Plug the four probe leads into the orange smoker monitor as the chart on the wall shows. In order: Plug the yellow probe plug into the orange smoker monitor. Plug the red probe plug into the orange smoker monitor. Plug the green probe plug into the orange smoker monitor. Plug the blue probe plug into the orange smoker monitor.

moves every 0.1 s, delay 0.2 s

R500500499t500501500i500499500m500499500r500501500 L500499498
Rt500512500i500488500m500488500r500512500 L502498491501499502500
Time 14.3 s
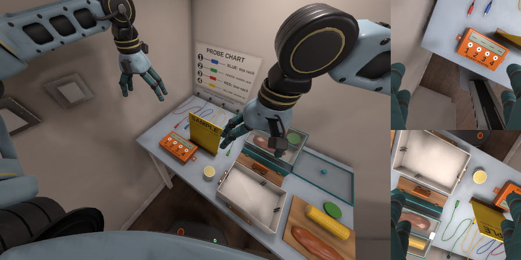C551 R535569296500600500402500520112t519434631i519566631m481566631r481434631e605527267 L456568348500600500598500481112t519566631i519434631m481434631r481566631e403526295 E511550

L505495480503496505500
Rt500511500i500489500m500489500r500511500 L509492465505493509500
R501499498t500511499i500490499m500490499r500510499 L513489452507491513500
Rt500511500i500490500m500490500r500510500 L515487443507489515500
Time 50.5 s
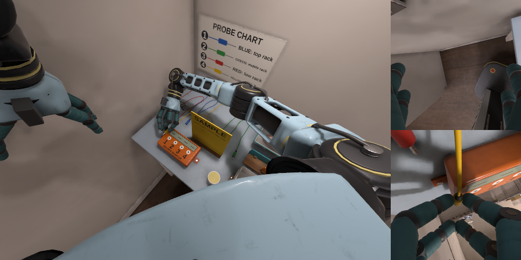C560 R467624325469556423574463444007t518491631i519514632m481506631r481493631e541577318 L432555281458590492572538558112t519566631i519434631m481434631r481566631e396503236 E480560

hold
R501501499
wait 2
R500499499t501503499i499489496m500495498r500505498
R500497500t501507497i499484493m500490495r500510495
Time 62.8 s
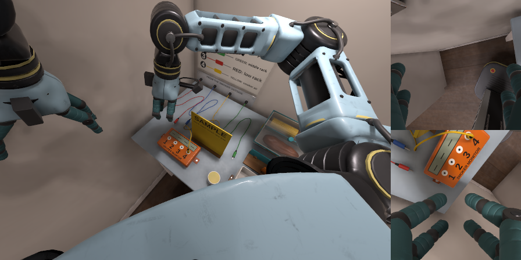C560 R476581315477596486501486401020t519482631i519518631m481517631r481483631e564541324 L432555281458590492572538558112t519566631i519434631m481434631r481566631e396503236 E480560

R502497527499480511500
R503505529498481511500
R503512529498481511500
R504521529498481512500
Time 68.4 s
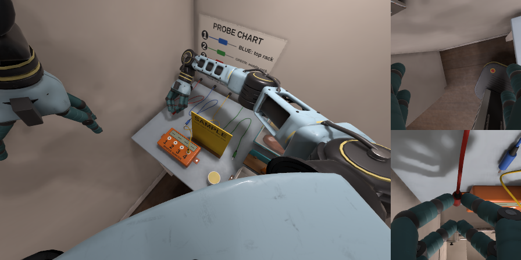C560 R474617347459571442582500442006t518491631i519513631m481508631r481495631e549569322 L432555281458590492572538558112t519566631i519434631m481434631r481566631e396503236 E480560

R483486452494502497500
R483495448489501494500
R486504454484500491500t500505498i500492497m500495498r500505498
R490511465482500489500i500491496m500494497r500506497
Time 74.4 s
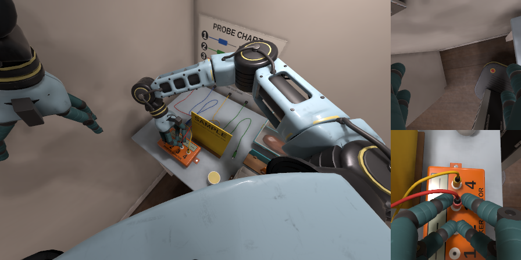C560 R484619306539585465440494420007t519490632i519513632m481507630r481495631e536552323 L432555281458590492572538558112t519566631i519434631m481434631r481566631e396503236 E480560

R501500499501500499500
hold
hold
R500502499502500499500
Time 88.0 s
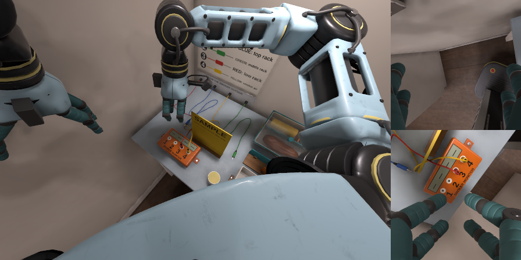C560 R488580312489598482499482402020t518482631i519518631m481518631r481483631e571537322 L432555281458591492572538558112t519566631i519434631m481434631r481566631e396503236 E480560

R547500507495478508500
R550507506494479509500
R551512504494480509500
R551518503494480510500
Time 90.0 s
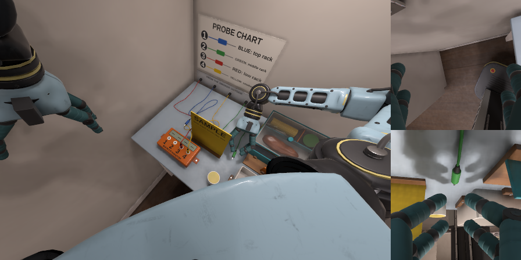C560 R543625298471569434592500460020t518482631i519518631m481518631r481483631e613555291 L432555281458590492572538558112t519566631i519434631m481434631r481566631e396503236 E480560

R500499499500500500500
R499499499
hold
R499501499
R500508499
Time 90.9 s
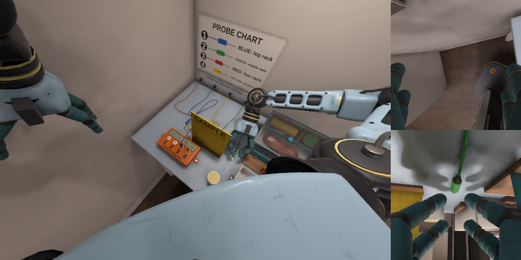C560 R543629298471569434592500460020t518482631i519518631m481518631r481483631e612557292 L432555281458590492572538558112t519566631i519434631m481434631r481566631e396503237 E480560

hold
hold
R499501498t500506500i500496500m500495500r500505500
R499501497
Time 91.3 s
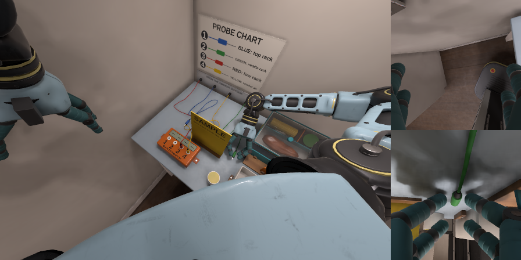C560 R542632298471569434592500460019t518482631i519518631m481518631r481483631e611557293 L432555281458590492572538558112t519566631i519434631m481434631r481566631e396503237 E480560

Rt500506500m500495500r500505500
Rt501506500i500495500m500495500r500505500
Rt501506500m500495500r500505500
Rt501506499i500495500m500495500r500505500
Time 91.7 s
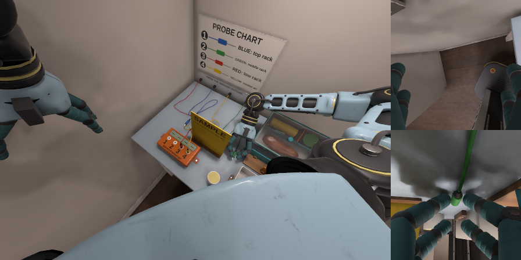C560 R542632297471569434592500460011t518488632i519515631m481513631r481488631e611557293 L432555281458590492572538558112t519566631i519434631m481434631r481566631e396503237 E480560

Rt500501499i500501500m500495500r500505500
Rm500495500r500505500
Rt500505498i500494498m500496498r500504498
Rt500508497i500491497m500493496r500507496
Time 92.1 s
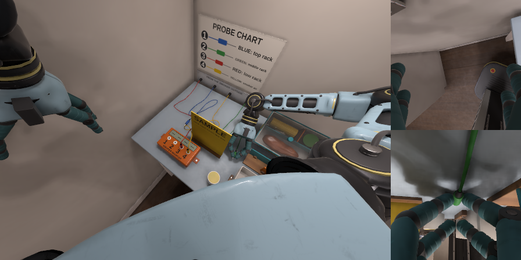C560 R542632297471569434592500460008t518490632i519514631m481508631r481493631e612557293 L432555281458590492572538558112t519566631i519434631m481434631r481566631e396503237 E480560

hold
Ri500491497
hold
hold
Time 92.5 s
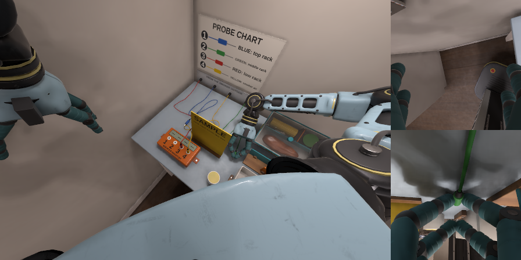C560 R542632297471569434592500460006t518492631i519514631m481506630r481494630e612557293 L432555281458590492572538558112t519566631i519434631m481434631r481566631e396503237 E480560

R500500499
R500498499
R500496499
R500493500i500492498m500495498r500505498
R499488505499500499500t501504499i500494499m500497499r500503499
R497483513498500498500i500494498
R492477527497499498500i500493498e488500518
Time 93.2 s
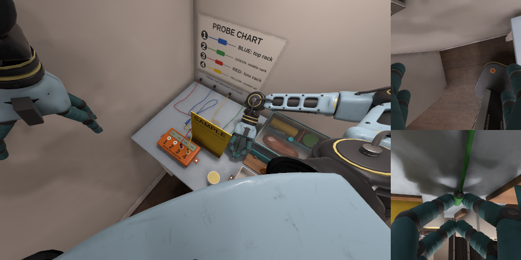C560 R542630298471569434592500460006t518492631i519514631m481507630r481494631e612557292 L432555281458590492572538558112t519566631i519434631m481434631r481566631e396503236 E480560

R487474539497497499500e480502527
R479472547497496501500e471502536
R472473550497494501500e463504540
R463474548497494501500i500492497m500496498r500504498
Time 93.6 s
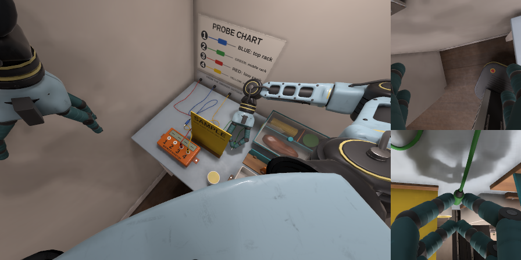C560 R539622310474567430593497462007t519492632i519514631m481507631r481494631e606557300 L432555281458590492572538558112t519566631i519434631m481434631r481566631e396503237 E480560

R456476544498494501500t500505498m500495498r500505498
R448479538498496501500t499506497i500491496m500495497r500506497
R443482531498497500500i500490496m500494497
R438484523498499498500
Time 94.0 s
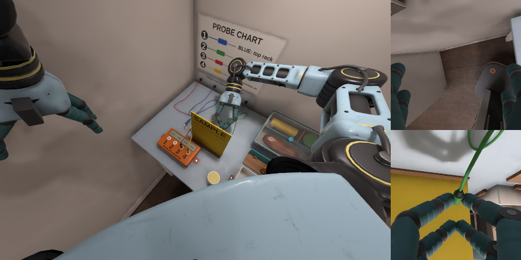C560 R525613326478564426595497469006t519492631i519514631m481507630r481494631e590559314 L432555281458590492572538558112t519566631i519434631m481434631r481566631e396503236 E480560

R436486516498501497500t500506498
R434488508497503495500
R433489502496506494500
R432491495496508493500
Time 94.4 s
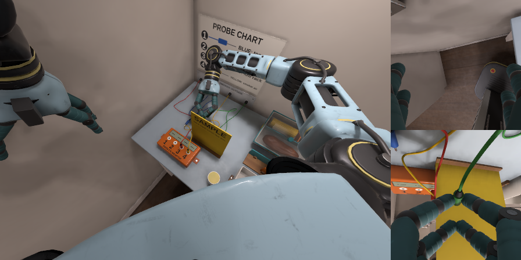C560 R504608333480562424595493469006t518492631i519514631m481507630r481494630e569560323 L432555281458590492572538558112t519566631i519434631m481434631r481566631e396503236 E480560

R433492489495511491500
R438496484495513490500
R444501481494514489500
R456509482494513490500
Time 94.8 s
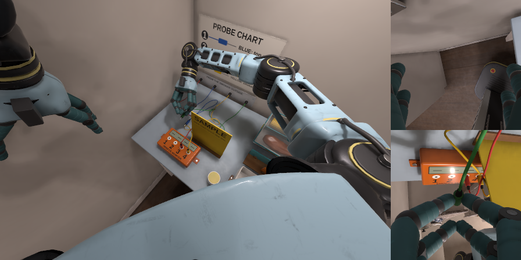C560 R481605331478559422590481460006t518492631i519514631m481507630r481494630e551561324 L432555281458590492572538558112t519566631i519434631m481434631r481566631e396503236 E480560

R468517484494511491500
R480528488495509493500
R488534491495507495500
R494534494497505496500
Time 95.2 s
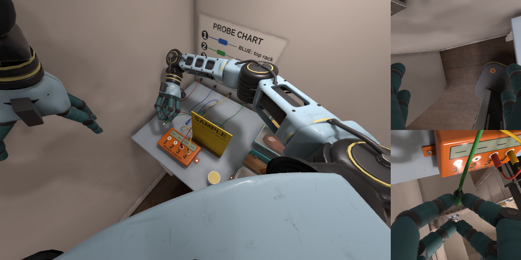C560 R468610326474556421581468451006t518492631i519514631m481507630r481494630e541564323 L432555281458590492572538558112t519566631i519434631m481434631r481566631e396503236 E480560

R497527497498503497500
R499517498
Rt500505498i500492497m500495498r500505498
Rt500504499i500494498m500497499r500503499
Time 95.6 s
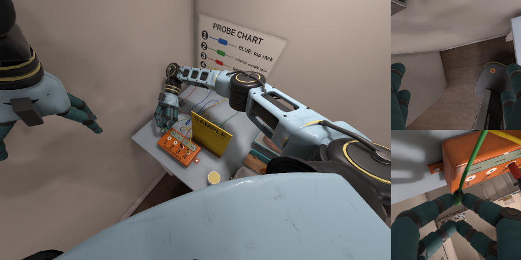C560 R466620325473554420577462449006t518492631i519514631m481507630r481494630e536569320 L432555281458590492572538558112t519566631i519434631m481434631r481566631e396503236 E480560

hold
hold
R501502499501502500500
R501505498501503500500
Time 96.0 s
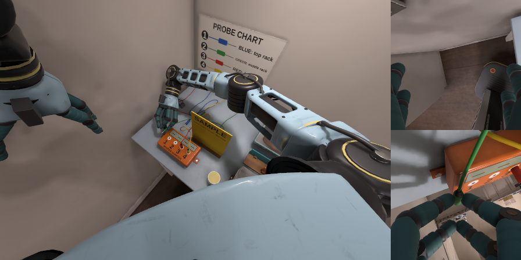C560 R466621325473554420577462449006t518491632i519514631m481507630r481494631e536569320 L432555281458590492572538558112t519566631i519434631m481434631r481566631e396503236 E480560

R502507498
R502506497
R503505497
R502505497
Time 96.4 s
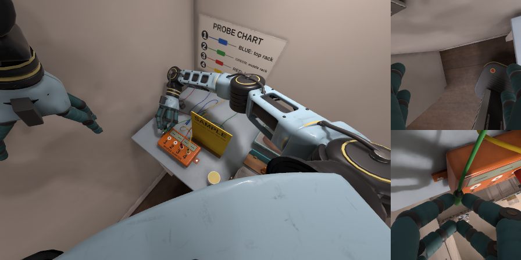C560 R466623325471555421576463446006t518491632i519514631m481507631r481494631e538570320 L432555281458590492572538558112t519566631i519434631m481434631r481566631e396503236 E480560

R503505498
R503505498i500494498m500497499r500502499
Rt501503498
hold
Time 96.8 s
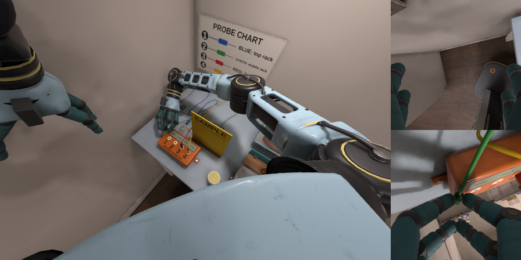C560 R467624324471555421576463446007t518492632i519516631m481507631r481494631e538571320 L432555281458590492572538558112t519566631i519434631m481434631r481566631e396503236 E480560

hold
hold
hold
R500499500t500505498i500487495m500493497r500507497
R500497500t500509497i500482493m500488494r500512494
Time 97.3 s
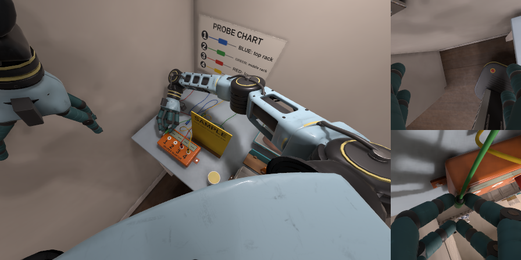C560 R467625324471554421576463446008t518492631i519516632m481507631r481493631e538571320 L432555281458590492572538558112t519566631i519434631m481434631r481566631e396503236 E480560

R499494501t500510496i500479492m500486493r500514493
R498491501500500499500t500509496i500483493m500489494r500512494
R497491500501503496500t500507497i500489496m500494497r500507497e498490503
R496491499503506492500t500506498i500491497m500496498r500505498
R496491498505509487500
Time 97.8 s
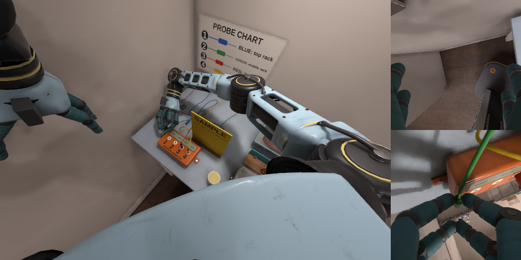C560 R466623325471555421575462446006t518492631i519514631m481506630r481494630e538570320 L432555281458590492572538558112t519566631i519434631m481434631r481566631e396503236 E480560

R496491497506510484500i500490496m500495498
R496491495506511482500i500489495m500494497r500506497
R497491493507512481500t500507497i500487495m500492497r500508497
R498491492507512481500t500509496i500486494m500491495r500509495
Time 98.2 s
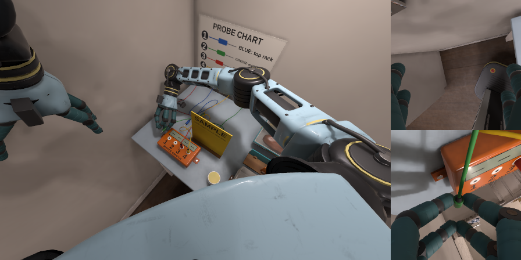C560 R464620324473563428563455437007t518491632i519515632m481507630r481494630e540564322 L432555281458590492572538558112t519566631i519434631m481434631r481566631e396503236 E480560

R499491491507512481500t500510496i500485494m500489495r500511495
R501491490507512481500t500511495i500483493m500488494r500512494
R503492490507512481500t500512495i500481492m500486493r500513493
R505492489507512481500
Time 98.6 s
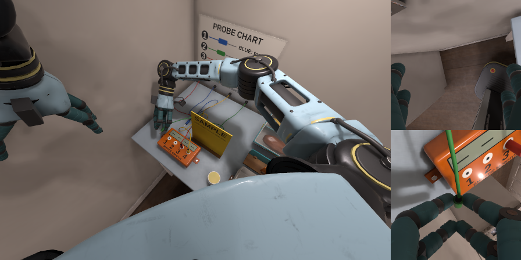C560 R463618322479575437541448425007t518491632i519514631m481506630r481495630e542556324 L432555281458590492572538558112t519566631i519434631m481434631r481566631e396503236 E480560

R506493489507512481500
R508494489507512481500
R509494490507513481500
R510495490507513481500
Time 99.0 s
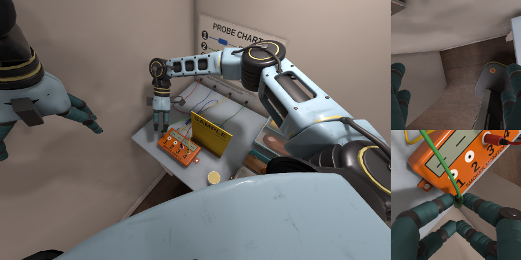C560 R465616319488583446517448416006t518492632i519514631m481506630r481495630e541549324 L432555281458590492572538558112t519566631i519434631m481434631r481566631e396503236 E480560

R511496490506513481500
R512497491506512481500
R512498491507512481500
R512500492507513481500
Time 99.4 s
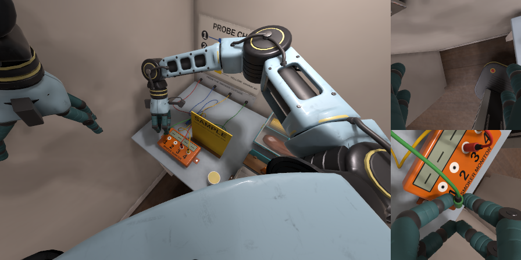C560 R469614316500589454492454412006t518492632i519514631m481506630r481495630e540543324 L432555281458590492572538558112t519566631i519434631m481434631r481566631e396503236 E480560

R512501492507513482500
R511503493507513482500
R510505493507513482500
R509507494507513481500t500510496i501484494m500489495r500511495
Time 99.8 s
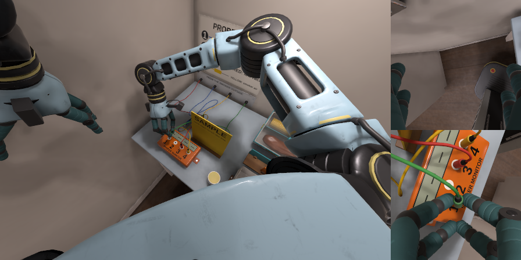C560 R473614314513591460469465411006t518492632i519514631m481506630r481495630e536539322 L432555281458590492572538558112t519566631i519434631m481434631r481566631e396503236 E480560

R507508495507513481500t500509496i501486494m500491495r500509495
R505509496506511483500t500505498i501491497m500495498r500504498
R504510498505510485500i501490496
R503509499504508488500i501490496r500505498
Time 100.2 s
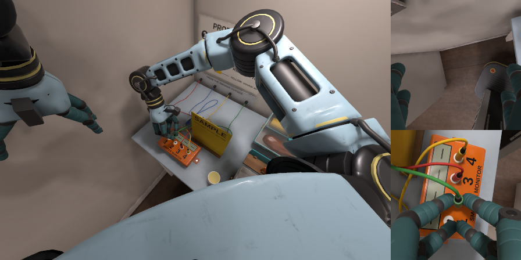C560 R476617312528589464449482416007t518491632i519514631m481506630r481495630e529538320 L432555281458590492572538558112t519566631i519434631m481434631r481566631e396503236 E480560

R503507500504506491500i501490497
Ri501491497
hold
R501500499t500506497i501490496
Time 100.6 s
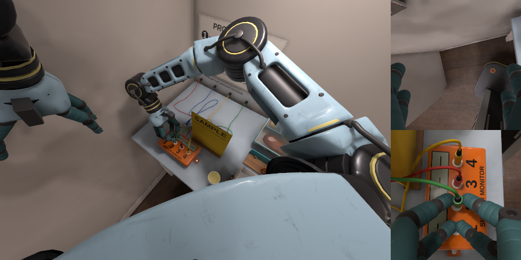C560 R477620312537586465440493420007t518491632i519514631m481506630r481494630e525540318 L432555281458590492572538558112t519566631i519434631m481434631r481566631e396503236 E480560

hold
hold
R501502498503501498500
R500504498506501496500i501491497
